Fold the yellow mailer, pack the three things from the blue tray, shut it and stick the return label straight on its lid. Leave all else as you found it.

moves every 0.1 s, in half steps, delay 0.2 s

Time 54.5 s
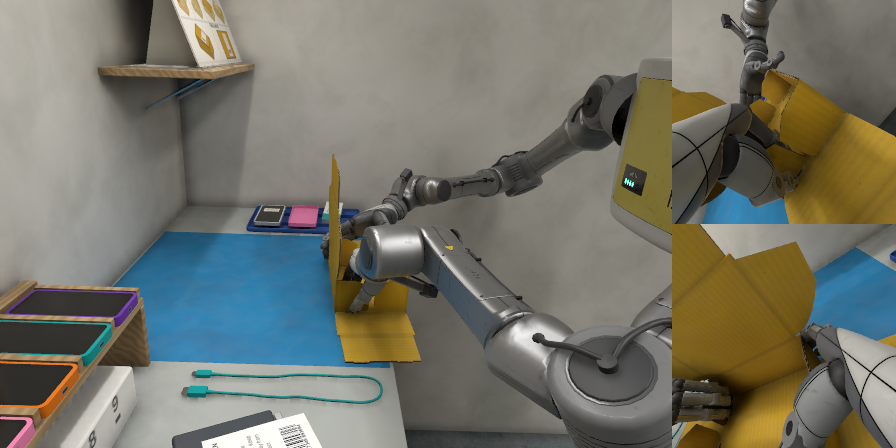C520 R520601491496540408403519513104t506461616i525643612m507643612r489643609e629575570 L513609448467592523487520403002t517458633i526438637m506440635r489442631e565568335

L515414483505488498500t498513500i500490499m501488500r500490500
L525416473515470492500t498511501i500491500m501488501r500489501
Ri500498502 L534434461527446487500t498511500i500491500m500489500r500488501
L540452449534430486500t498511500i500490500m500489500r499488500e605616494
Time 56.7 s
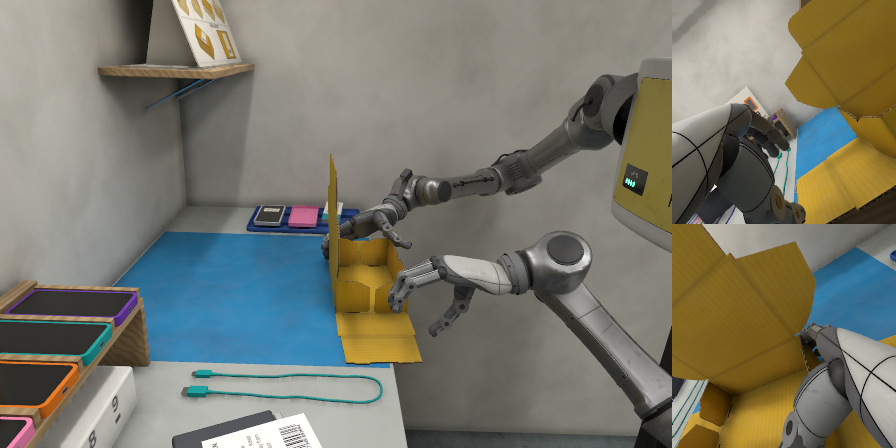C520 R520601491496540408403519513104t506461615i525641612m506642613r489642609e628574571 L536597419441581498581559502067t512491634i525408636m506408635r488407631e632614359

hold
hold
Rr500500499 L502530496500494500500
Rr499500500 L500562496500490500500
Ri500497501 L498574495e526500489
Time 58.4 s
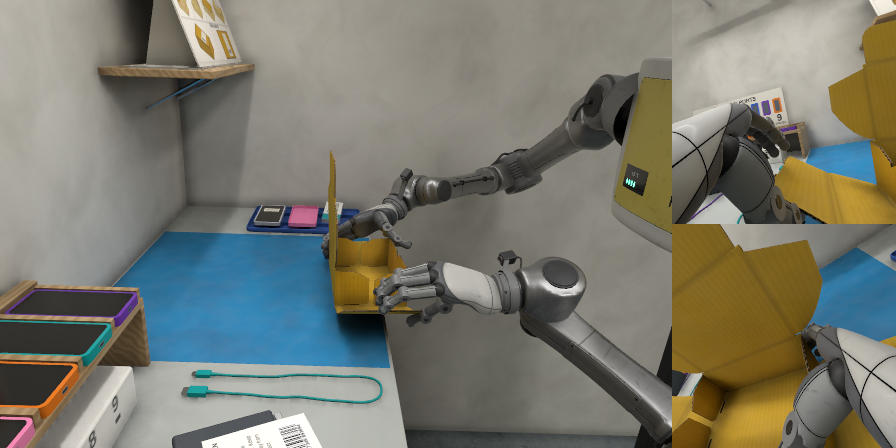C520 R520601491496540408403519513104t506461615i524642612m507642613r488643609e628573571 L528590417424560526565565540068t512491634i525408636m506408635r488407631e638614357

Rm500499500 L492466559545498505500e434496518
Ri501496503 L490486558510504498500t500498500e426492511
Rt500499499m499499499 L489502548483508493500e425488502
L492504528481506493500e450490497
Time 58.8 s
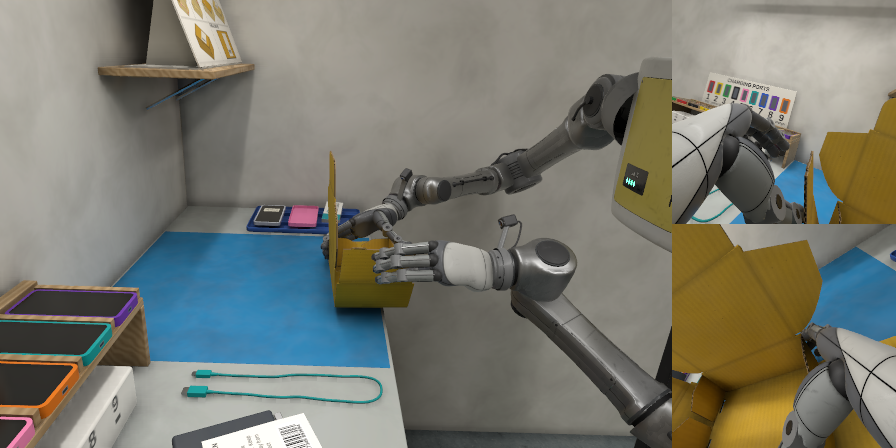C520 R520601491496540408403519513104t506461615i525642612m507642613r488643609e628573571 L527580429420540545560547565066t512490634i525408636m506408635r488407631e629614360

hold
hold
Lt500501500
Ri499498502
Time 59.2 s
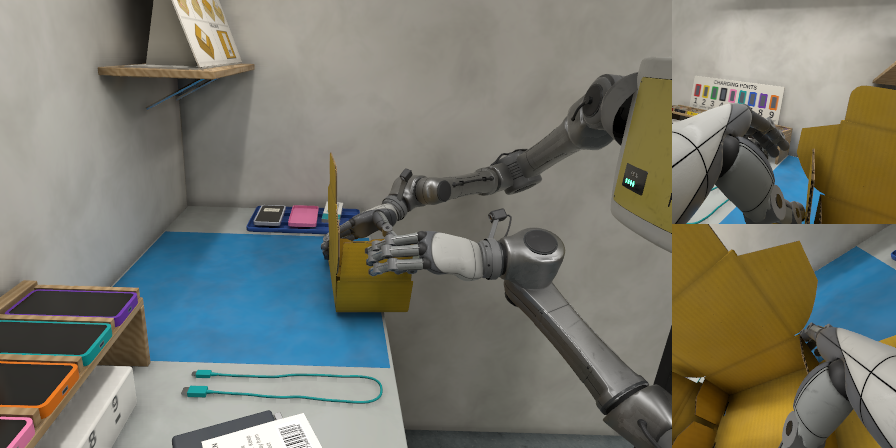C520 R520601490496540408403519513104t506460614i526641613m506642612r488643609e628574571 L525581434424548544564550558065t512489634i525408636m506408635r488407631e618612360

L501502503491506500500
Ri499498501m500500501 L497510519464520499500t500501500
L495514531441534501500e431472451
Rt500501500 L495512531436546503500t500501500e412454427
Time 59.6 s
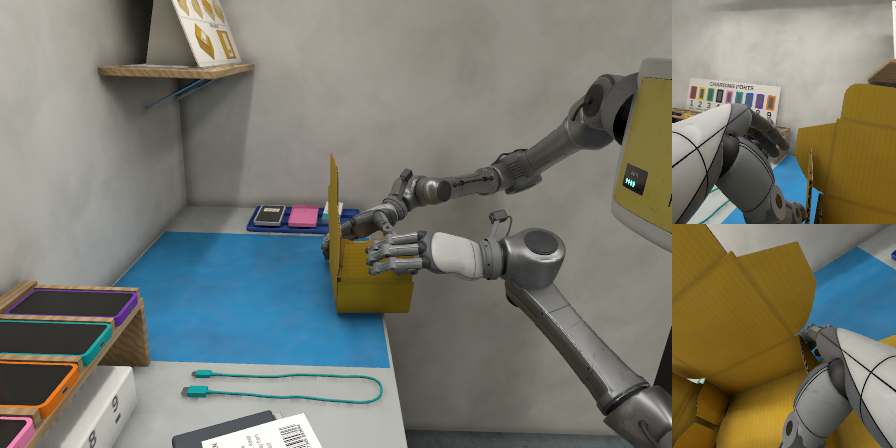C520 R520601491496540408403519513104t506460614i525641613m506642612r488643609e628573571 L525582435425551543567554552066t512490634i525408636m506408635r488407631e618611359

L496508529437554504500e405438414
Ri499499501 L497506528442560504500e397420413
L493510526446564499500e389398415
Ri499499501 L488514528453570491500e380372419
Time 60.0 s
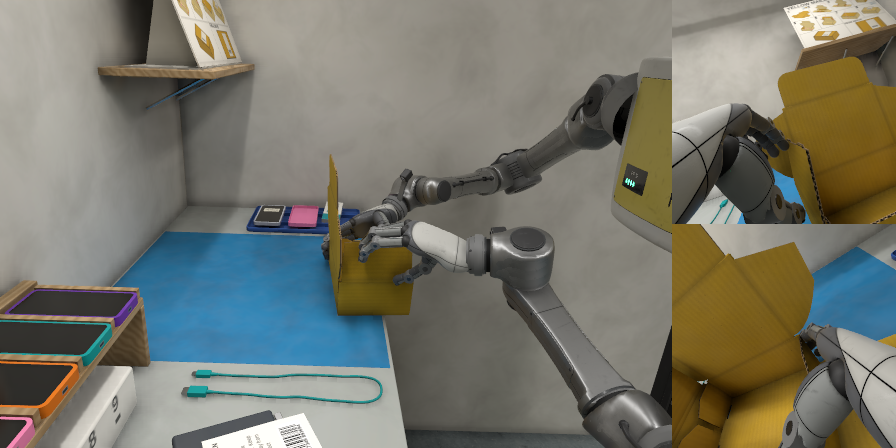C520 R520601491496540408403519513104t506461614i525641613m506642613r488643609e628573571 L524586443438568539573568496067t512490634i525407636m506408635r488407631e601602346

L483518527459572483500e376346431
Ri500499501 L484522526464574479500e376324452
L485524524466574478500i501502500e380306478
L489524521466570478500e386296515
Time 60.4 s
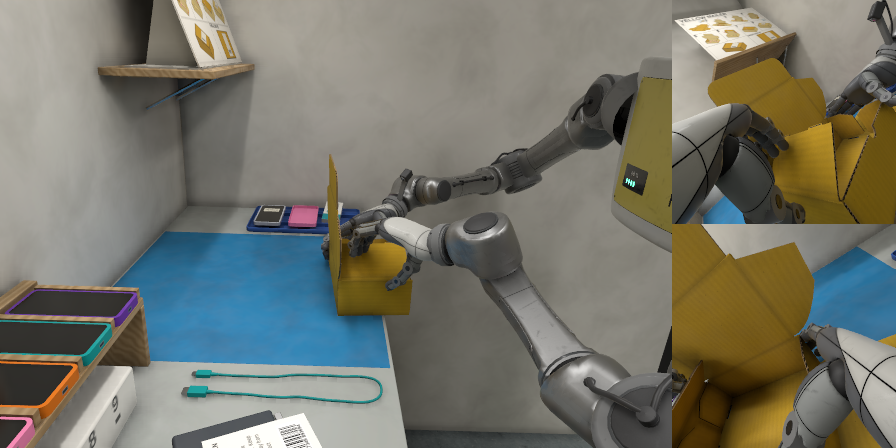C520 R520601490496540408403519512104t506461615i524642613m506642613r488643609e628573571 L522591449463585537560553440067t512490634i524407635m506408635r488407631e576577330

L491520518467560481500e403306549
L494508508480536487500e443376545
L499498502492514494500e479446518
Ri500499501 Li500499500
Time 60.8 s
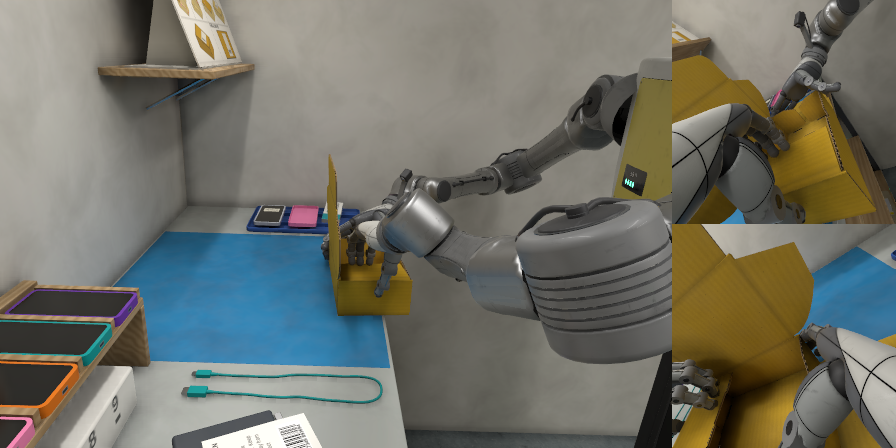C520 R520601491496540408403519512104t506461615i525642613m506642613r488643609e628573571 L521596453490596526528528408066t512490634i525409635m506408635r488407631e553537332

Ri499499501
Ri499498501m500499500 L501498498m501502501
Rt500500499
L504500497500502500500t500497500i500502500m500502500r500502500
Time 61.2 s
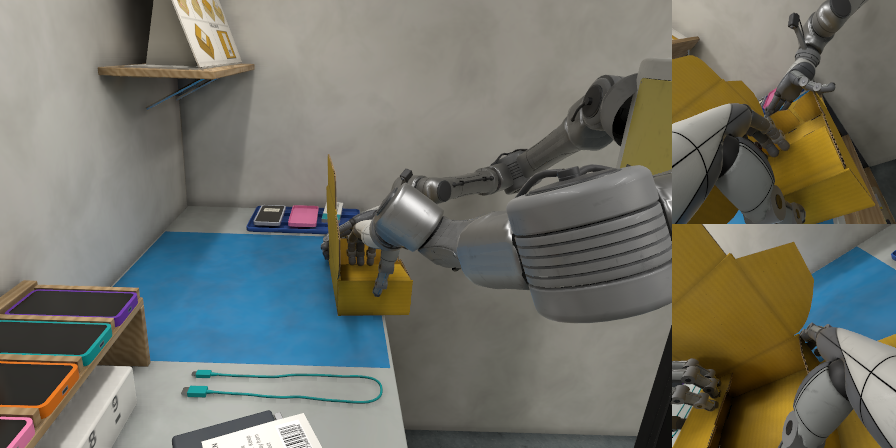C520 R520601491496540408403519512104t506461615i525642612m506642613r488643609e628574571 L521596453493597525526526407067t512490634i525408635m506407635r488407631e550531334

L509504496498510499500t501494500i500506500m500505500r500506500
L509508496494514499500t501491500i500509500m500508500r500509500
L504510497490508497500t502490500i500511500m500511500r500511500
L503512499488502496500t501494501i500511500m500512500r500511500
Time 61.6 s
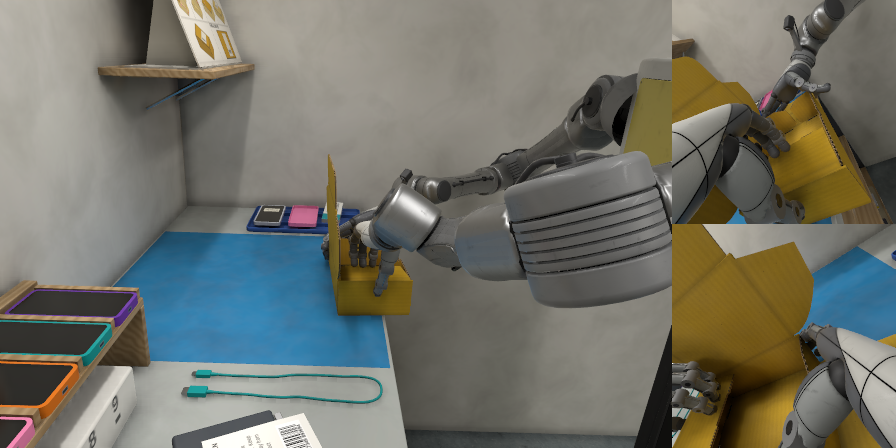C520 R520601491496540408403519512104t506461615i525642612m506642613r488643609e628573571 L522597453494597524522525406059t513486634i525412636m507410636r488411631e550529335

L503514499486500497500t499503500m500513499r500510500
L501514498486500497500i500505500m500500499r500505500
Rt500499499i500499500 L502516496486500497500t500493499i499503499m500502499r500503500
L501516494486500497500t501490499i499503499
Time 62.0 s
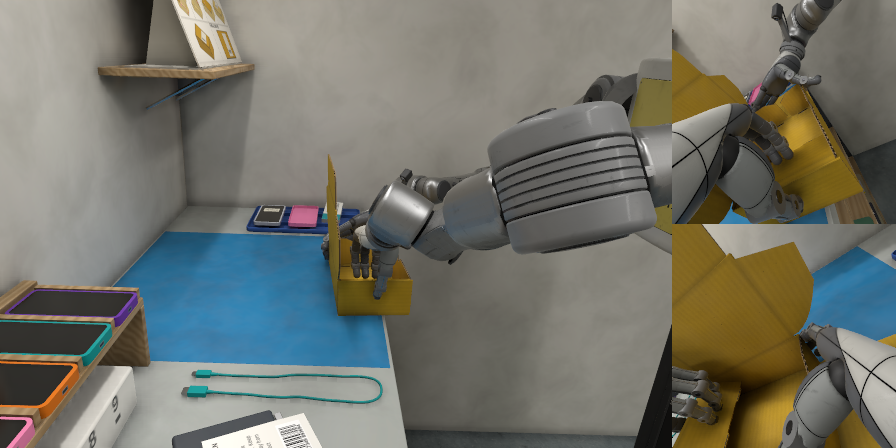C520 R520601491496540408403519512104t506461615i525642612m506642613r488643609e628573571 L522600452497599516520516403044t513483634i525424636m507421636r489425631e547521340

L501514494488500498500t501491499
Ri500499501 L501512494489500499500t500494500i500503500m500503500
L502510492494500499500t500496500i500503500m500503500r500502500
L503508495496500498500t499497500i500504500m500503500
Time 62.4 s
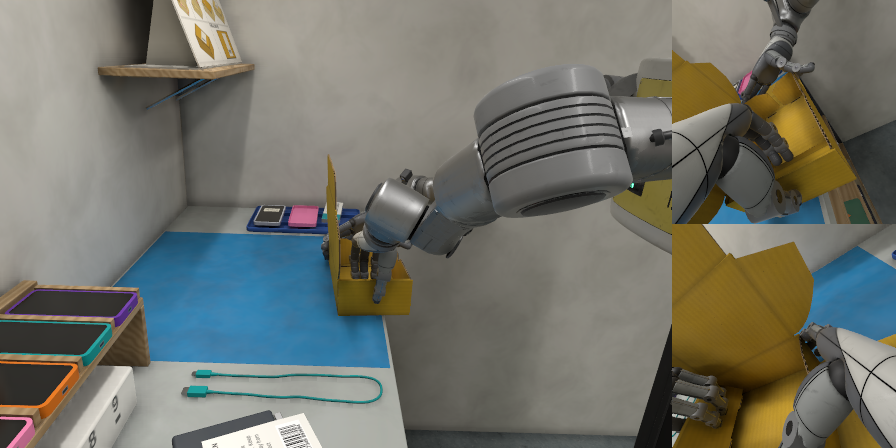C520 R520601491496540408403519512104t506461614i525642612m506642613r488643609e628573571 L522603451498600506520506402035t514476633i524427635m507422635r489426631e545515346

L503506495t499497500i500504500m500503500r500502500
Lt500496500m500503500r500501500
Ri500499501 Lt500495499i500503500m500503500
L503500499t500494499i500504500m500504500r500501500
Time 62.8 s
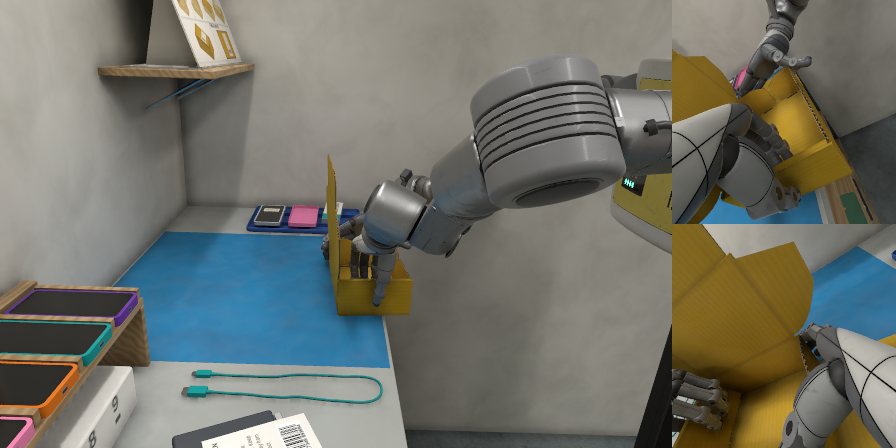C520 R520601491496540408403519512104t506460614i525642612m507642613r488643609e628573571 L522605450499600504520504402028t515472634i525431635m507426635r489428631e544514348

Lt500493498i500505499
L504500497t500492498i499506498m500504499
Rt500501500 L504500493t500490498i499506498r500501500
L503498490497500501500t500490498i499506499m500503499r500502500
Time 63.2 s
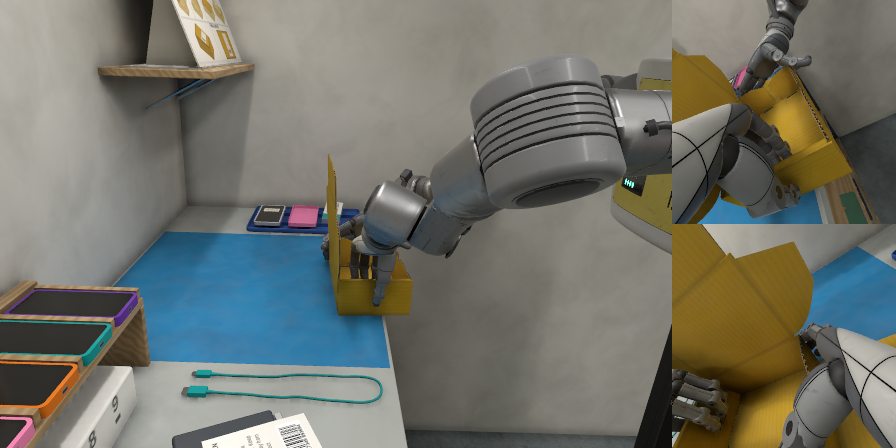C520 R520601491496540408403519512104t506460614i525642612m507642613r488643609e628573571 L522605450499600504520504402023t515470633i525433635m507430635r489429631e544514348

Ri499499501 L502498492t500490498i499507498m500503499
L502500492496500500500t500490498i499510498m500505499r500502499
L503500490t500489497i499511497m500506498r500503499
L503500490496500498500t500488496i499512496m499506498
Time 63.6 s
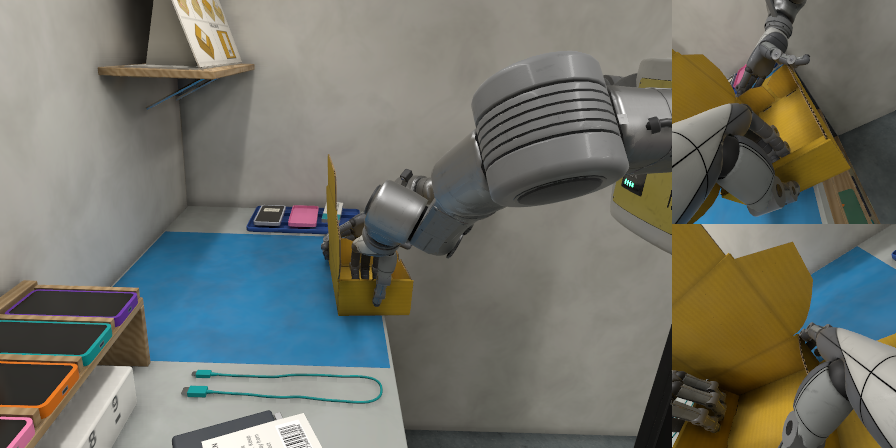C520 R520601491496540408403519512104t506461615i525642612m507642613r488643609e628573571 L522605449499600502520503402019t516467633i524433635m507430635r489429631e544513347

L501500489t500487496m499506498
L499502488t500486496i498513496
Ri500499501 L502502488t500484495m500506498
Rt500499500 L501504489497500501500t500483495i498513496
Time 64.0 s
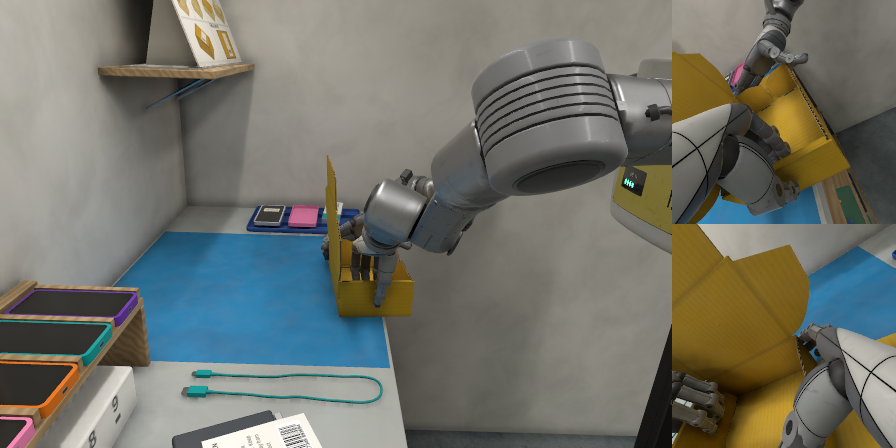C520 R520601490496540408403519512104t506461615i525642613m507643613r488643609e628574571 L522605448500600501520501402017t516467633i525434635m506432635r489430631e544511348

Rt500499499 L501506494496500500500t500482494i499514495m500506498
Rt500499499 L500508496t500481494m500507498r500502500
L502510496494500499500t500480493i498515495e495488518
L504516500492506498500t500478493e490470545
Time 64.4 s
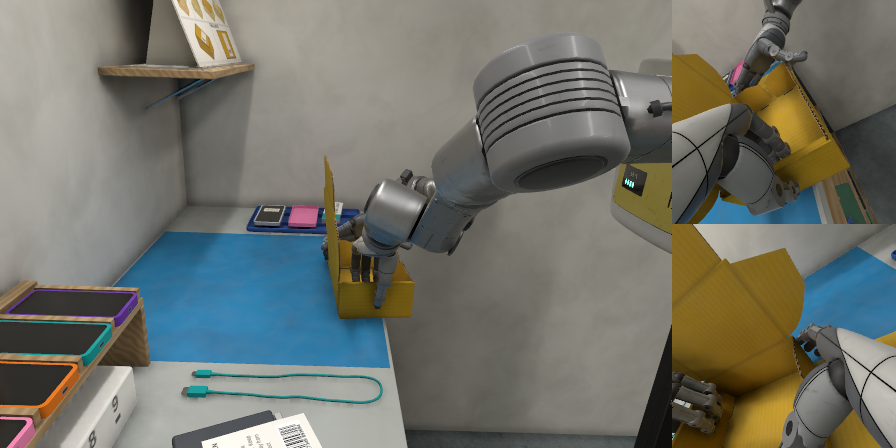C520 R520601491496540408403519512104t506461615i525642613m507642613r488643609e628574571 L522605447500600499520499402017t516467633i525435635m507432635r489431631e544510348

Rm500501500 L508522506488520498500t500477492i498515495r500503499e487438586
Ri500499500 L508526506481522497500t502475491m499506498r500503499
L504530505477512497500t503472490i498514495e496446608
L504534500477504497500t503471489r500502500e499478580
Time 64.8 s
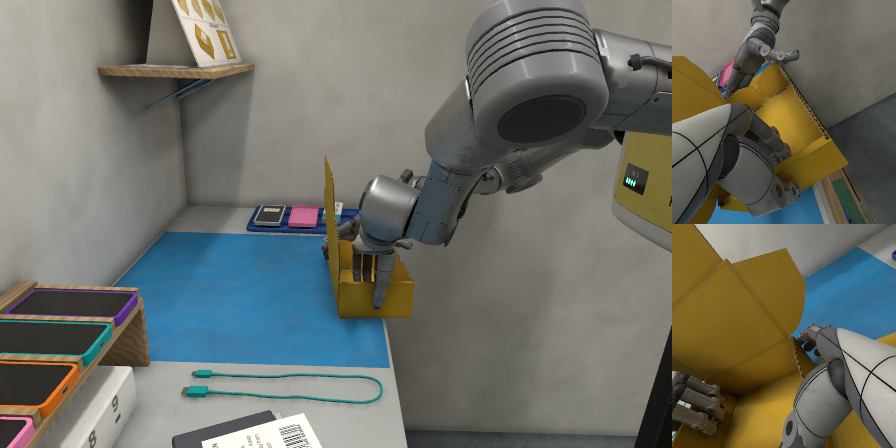C520 R520601490496540408403519512104t506461614i524642613m507642613r488643609e628573571 L522605448500600493511493401017t515469634i524437634m506435634r489433630e543502357

L505536496479502498500t503469490e498498564
L504536493483502498500t503468489e497512546
L505534491489502499500t504467489r500502500
L504534488494502499500t504467489
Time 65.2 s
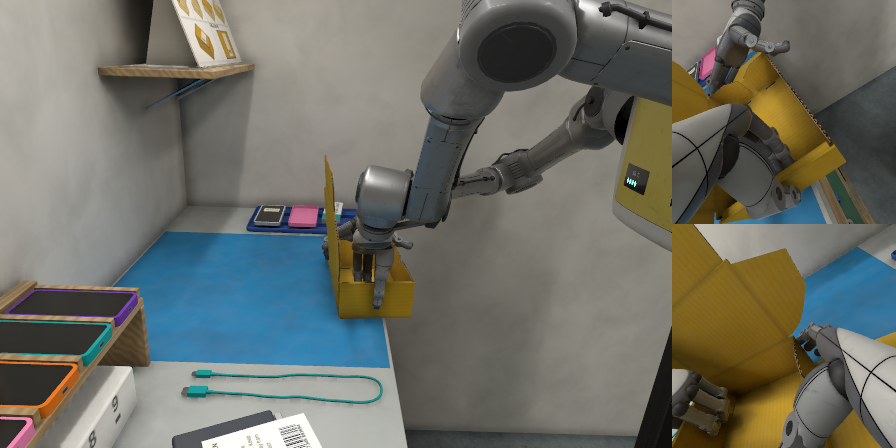C520 R521601491496539408403519512104t506461614i525642612m507643613r488643609e628573571 L522606449501598480509480402019t515473634i523439633m506437633r489436630e543491374

Lt504467489
Lt504467489r500502500
Lt504467489
Lt504467489
L504524488t502483496i500506498m500501500
Ri501498502 L504510488t500500501i500501500m500501500r500499500
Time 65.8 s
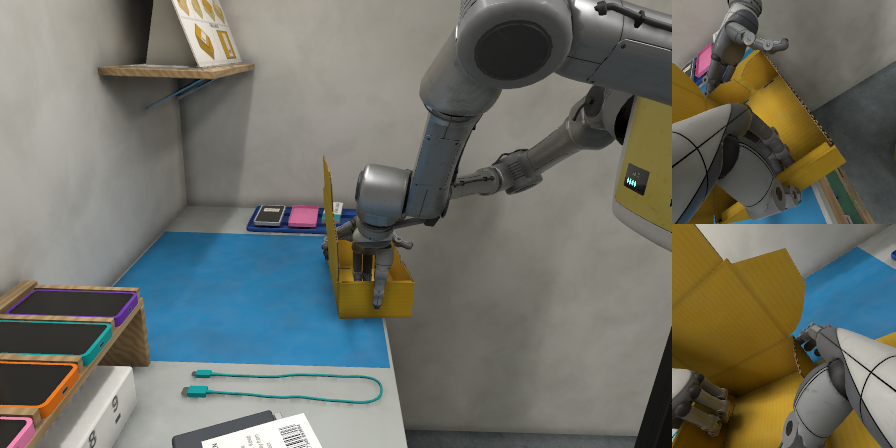C520 R521601491496539408403519512104t506461614i525642612m507643613r488643609e628574571 L522606449501598478509478403019t515474634i523439633m506437633r489439630e543490376

Rt500501500 L504490488509500500500t500501500i500499500m500499500e499510454
L504464488535496502500t500501500r500498500e499542380
L505442482552496504500
R504496493i499499500 L508434472556502504500
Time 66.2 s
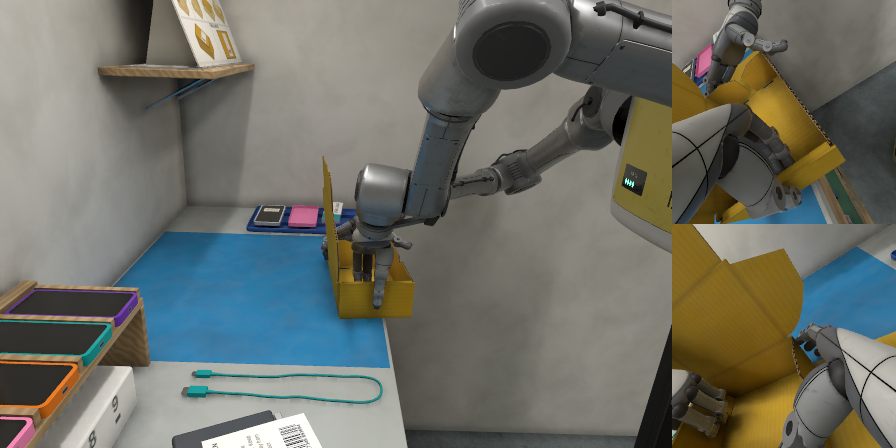C520 R520602491496539408403519513104t506461614i526641613m507643613r488643609e628574571 L522606449501598480509480402021t514475635i523438634m506437633r489438630e543491372

Rt500499499i499501499 L510446472547506504500
L510472476532504503500i500503499
L509498482518502500500t501497499
L507522490t501496499i499504499
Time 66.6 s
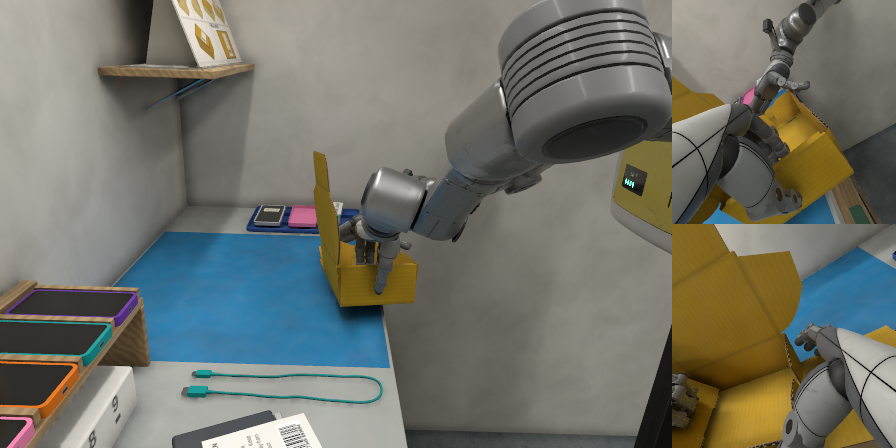C520 R520601490496540408403519512104t506462616i525640613m507643613r488643609e628573571 L523593445498599516509516402026t514477635i524435634m506435633r489436630e547503340

L505526496t501495499i499505498
L503514499502500501500t501491499i501498501m501497502r500495501
Lt501487498i501500500r500499501
Lt501486498i501502500m500499501r500501501
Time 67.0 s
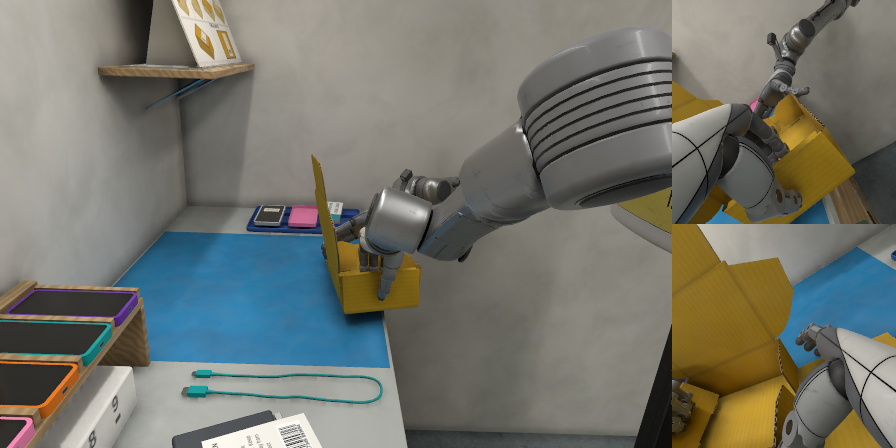C520 R520601491496539408403519512104t506462615i525641613m507643613r488643609e628573571 L524596443498597524508524403026t514478634i523436634m506436633r489436630e549510334

Lt500492499i500503499r500503500
L504498500t500495499m500501500r500503500
Rt500499499 Lt500497499i500502499
Lt500497500i500501500
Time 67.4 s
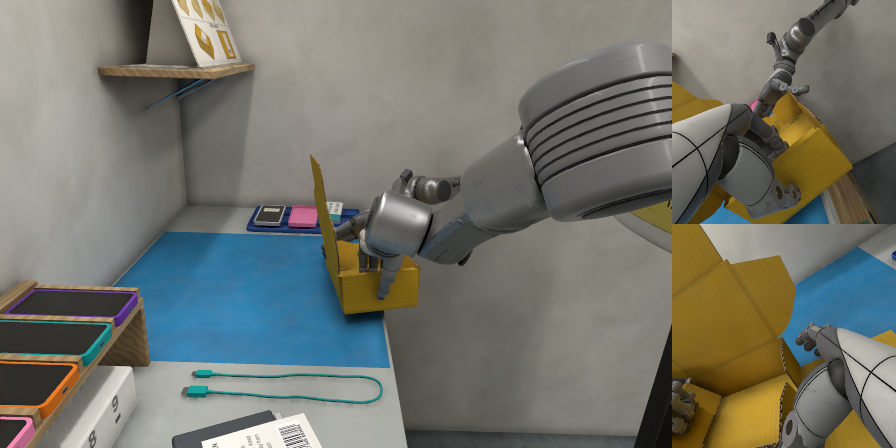C520 R520601491496539408403519512104t506461615i525641613m507643613r488643609e628573571 L524596443498597524508524403022t515472634i525433635m506433635r489436632e549511334

Lt500497500m500499500
Lt500497500i500501500
Li500501500r500500499
Lt500497499
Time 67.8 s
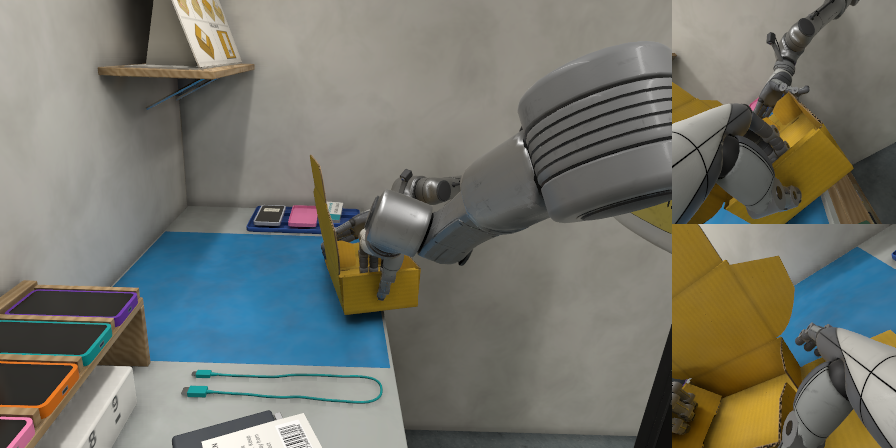C520 R520601491496539408403519512104t506461615i525641613m507643613r488643609e628573571 L524596443498597524508524403024t515474635i525433635m506434635r489437632e549512334

Li500501500
Lr500499500e501512498
Le504532488
Le508546484
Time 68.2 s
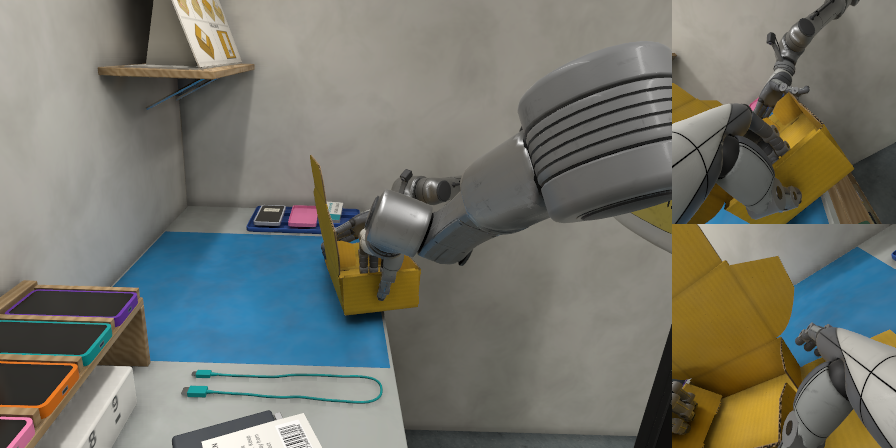C520 R520601491496539408403519512104t506461615i525641613m507643613r488643609e628573571 L524596443498597524508524403025t515474634i525432636m506433635r489436631e549512334

Lt500497500e514562478
L503498499e517574480
Le523588482
Le526596489
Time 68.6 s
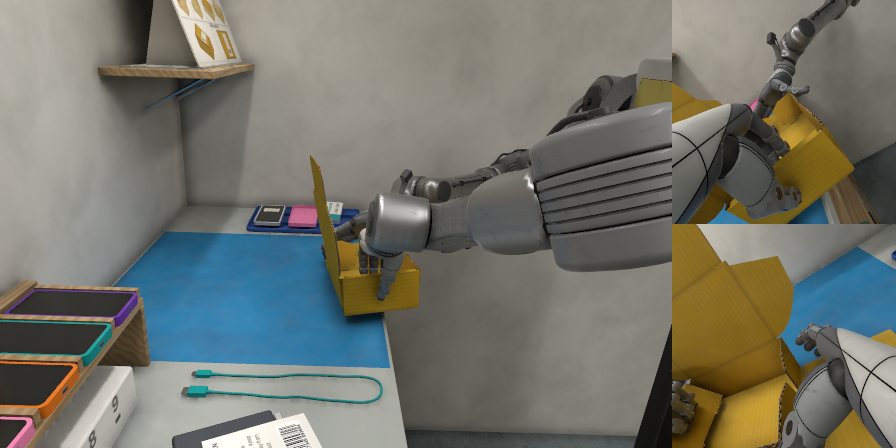C520 R520601491496539408403519512104t506461615i525641613m507643613r488643609e628574571 L524596444498597524508524403026t514474634i525432636m506433635r489435631e552522329

Le528596494
Le521568499
hold
hold
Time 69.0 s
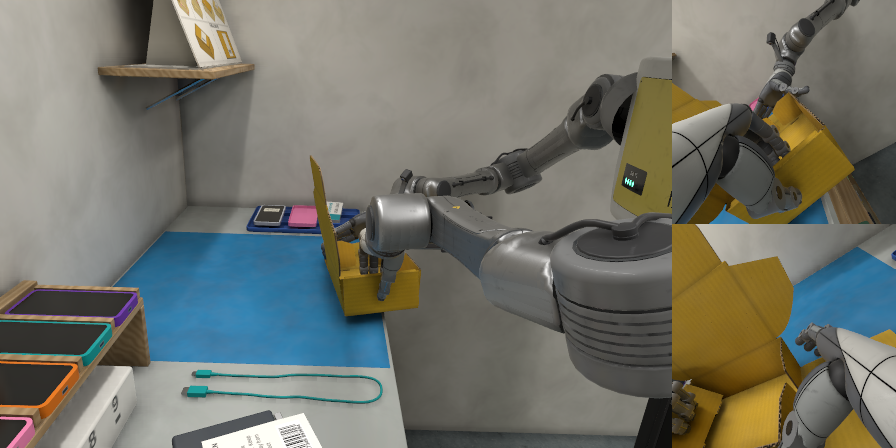C520 R520601491496539408403519512104t506461615i525641613m507643613r488643609e628573571 L524596444498597524508524403026t514474635i525432636m506433635r489435631e557541326

hold
R519490528506500501500t500502502i500497504m500496504r500497503 Lt501494499i500504499m500501500
R536478557512498502500t501506504i500493507m500492507r500493507 L502500496t501490498i499508498m500502500r500501500
R546460555523494503500t501508508i500490509m500490509r500490509 L496504495503506504500t501487497i499510497m500504499
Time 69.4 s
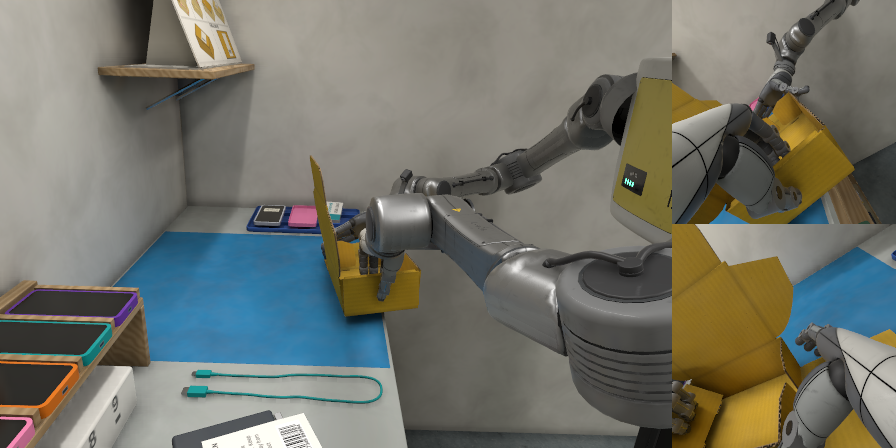C520 R520601491496539408403519512104t506461615i525641613m507643613r488643609e628573571 L524596444498597524508524403026t514474635i525432636m506433635r489435631e559545326

R544444536537490503500t501511509i500489509m500489509r500489509 L490510493505512507500t501489498m500502499
R528438512549488505500t501511507i500489508m500489508r500489509 L487514491507514508500t501491498i499509497m500503499r500501500
R509440496555486506500t501512505i500489508m500489508r500490508 L487516491507512508500t500493499i499506498
R501442489558484505500i500489507m500489507r500489507 L492514494505510507500t500495499i499504499m500501500
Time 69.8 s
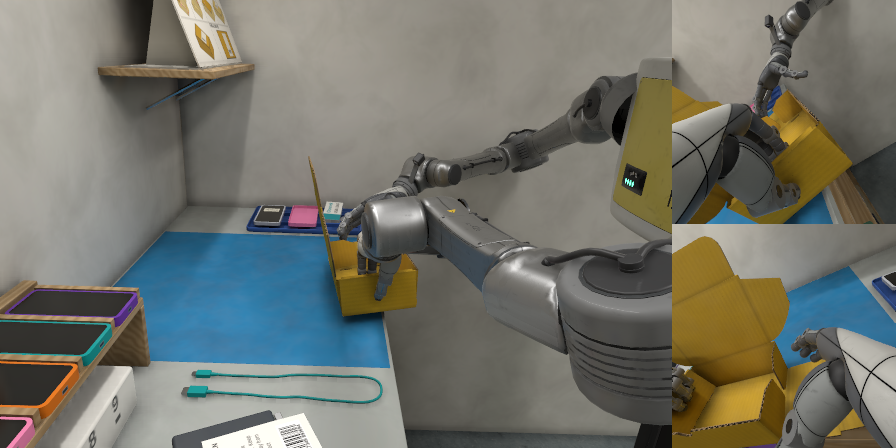C520 R528594502498555416402515512104t506470623i525631623m506632623r488632619e635558580 L523598443497596526503526404018t515469634i525435635m506435634r489436631e558544326

R502444488560484506500i500489507m500489507r500489506 L496512495504508505500t500495499r500501500
R503444486560486506500t500503500i500494503m500495503r500495503 L497512496503506504500t500497499i500503499m500499500
R502448488555486506500t500504502i500495503m500495503r500496502 L499512497503506504500t500498500i500502500m500499501
R502466492536490505500t501507504r500497502 Lt500498500m500498501
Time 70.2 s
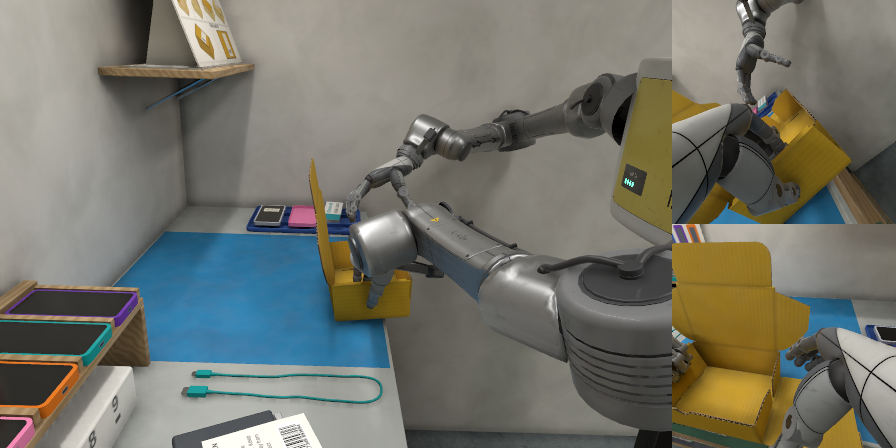C520 R529584502502585447400506506104t508482629i525618632m506618633r488618628e624546583 L520601442494595531494530405017t515469634i525435635m506436634r489437631e559546326

Rt500504502 Lt500498500i500502500m500500501r500499500
Rt500504502 Li500502499
Rt500503500i500498501m500498500 L503500499t500499500
Rt500499500i501500500m500500499 Li499501499m500499500
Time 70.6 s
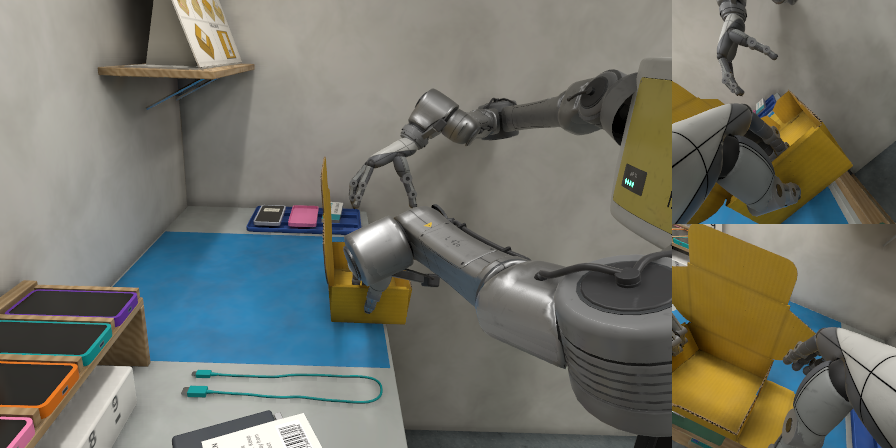C520 R530577502502596472400502501104t509488632i525612635m506613635r488614631e614541582 L519603442494594532491531406020t515470634i525434636m506434635r489437631e559547327

Rt500501500i500501500m500500499
R503498495t500506502i500498501m500499501
R503498495t500501501i500502499m500501500 Li500502500
Rm500501500 Lm500501500
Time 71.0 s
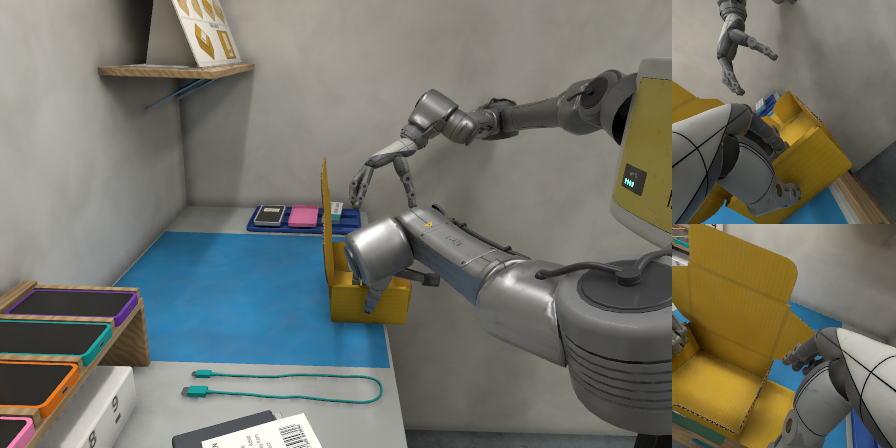C520 R530577502502596471400502500104t509488632i525610635m506612635r488613631e614541582 L519603442493595532491531405021t515470635i525433636m506434636r489436631e559547327

R502498496
Ri500501500
hold
R494500486506500501500t500503501i500498501m500497500r500497500
